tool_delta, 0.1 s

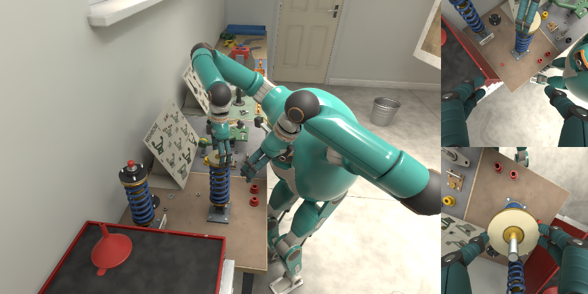R -1 593 776, 0 100 0, 35 0 -94, 78, tips 0 -50 145, 12 45 146, -12 45 147. L 116 484 585, -25 93 28, 75 0 66, 100, tips 0 60 145, 12 -57 147, -12 -57 147. Base. Camera 895, 0 58 81, 100 0 0

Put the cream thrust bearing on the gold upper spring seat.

R500500500500500500499t500499500i500500500m500500500 L500500500500500500501t500500500i500500500m500500500 B500500500
